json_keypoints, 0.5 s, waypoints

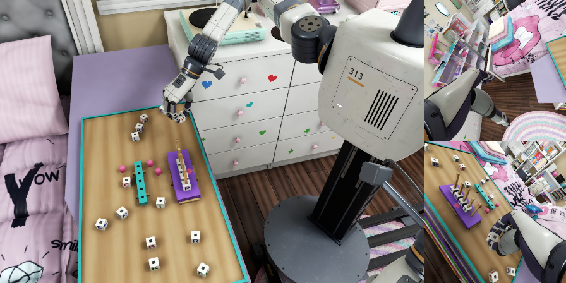R 361 -445 868, 1 0 -100, 100 0 1, 18, tips 15 30 124, 21 62 126, 4 63 125, -13 56 122, -28 58 109. L 575 244 1093, 0 0 -100, -100 0 0, 96, tips 15 12 123, 21 -106 124, 4 -106 125, -13 -107 122, -28 -104 102. Base. Camera 779 212 1546, -45 -53 -72, -77 64 1
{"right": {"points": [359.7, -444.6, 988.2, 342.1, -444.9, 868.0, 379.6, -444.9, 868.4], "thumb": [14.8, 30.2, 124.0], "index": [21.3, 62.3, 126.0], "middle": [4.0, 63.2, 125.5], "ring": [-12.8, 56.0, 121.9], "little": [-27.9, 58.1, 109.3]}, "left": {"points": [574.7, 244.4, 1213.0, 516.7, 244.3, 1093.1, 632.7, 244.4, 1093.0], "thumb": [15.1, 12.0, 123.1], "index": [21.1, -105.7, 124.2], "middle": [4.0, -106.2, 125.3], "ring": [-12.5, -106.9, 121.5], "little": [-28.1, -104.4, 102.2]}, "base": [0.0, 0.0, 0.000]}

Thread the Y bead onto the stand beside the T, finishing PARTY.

{"right": {"points": [417.3, -379.3, 1029.3, 408.1, -376.6, 909.2, 429.3, -384.4, 909.5], "thumb": [15.9, 41.7, 121.0], "index": [20.5, 54.7, 123.5], "middle": [4.1, 59.5, 124.2], "little": [-27.8, 58.9, 109.4]}, "left": {"points": [575.3, 244.3, 1213.4, 517.3, 244.2, 1093.4, 633.3, 244.3, 1093.4]}, "base": [0.1, 0.0, 0.000]}
